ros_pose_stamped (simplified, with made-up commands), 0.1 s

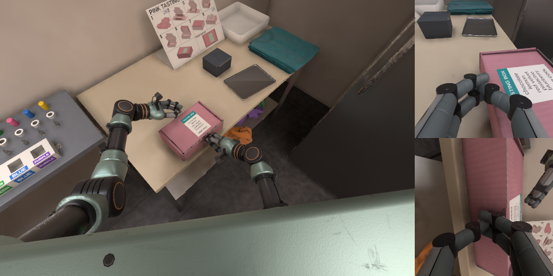R 497 -65 41, 62 60 -50, 41 29 87, 0, tips 0 -1 143, 12 0 145, -12 0 145. L 643 49 94, 37 -79 -50, -91 -42 -1, 0, tips 0 -3 142, 12 0 145, -12 6 142. Base. Camera 120 -9 747, 49 -6 -87, -13 -99 0
right_pose: {position: {x: 0.4971, y: -0.0650, z: 0.0407}, orientation: {x: 0.369, y: 0.782, z: 0.469, w: 0.177}}
right_gripper: {position: 0.0000}
right_thumb: {thumb_x: 0.0000, thumb_y: -0.0010, thumb_z: 0.1429}
right_index: {index_x: 0.0115, index_y: 0.0005, index_z: 0.1449}
right_middle: {middle_x: -0.0115, middle_y: 0.0004, middle_z: 0.1445}
left_pose: {position: {x: 0.6427, y: 0.0488, z: 0.0943}, orientation: {x: 0.727, y: -0.468, z: 0.425, w: 0.267}}
left_gripper: {position: 0.0000}
left_thumb: {thumb_x: 0.0000, thumb_y: -0.0032, thumb_z: 0.1420}
left_index: {index_x: 0.0115, index_y: -0.0001, index_z: 0.1450}
left_middle: {middle_x: -0.0115, middle_y: 0.0059, middle_z: 0.1420}
base: {forward: 0.0000, left: 0.0000, turn_left: 0.000}

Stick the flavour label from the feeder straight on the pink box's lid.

right_pose: {position: {x: 0.4869, y: -0.0782, z: 0.0529}, orientation: {x: 0.369, y: 0.782, z: 0.469, w: 0.177}}
right_thumb: {thumb_x: 0.0000, thumb_y: 0.0176, thumb_z: 0.1309}
right_index: {index_x: 0.0115, index_y: -0.0149, index_z: 0.1362}
right_middle: {middle_x: -0.0115, middle_y: -0.0140, middle_z: 0.1366}
left_pose: {position: {x: 0.6294, y: 0.0647, z: 0.1230}, orientation: {x: 0.727, y: -0.468, z: 0.425, w: 0.267}}
left_thumb: {thumb_x: 0.0000, thumb_y: 0.0048, thumb_z: 0.1460}
left_index: {index_x: 0.0115, index_y: -0.0041, index_z: 0.1470}
left_middle: {middle_x: -0.0115, middle_y: -0.0041, middle_z: 0.1470}
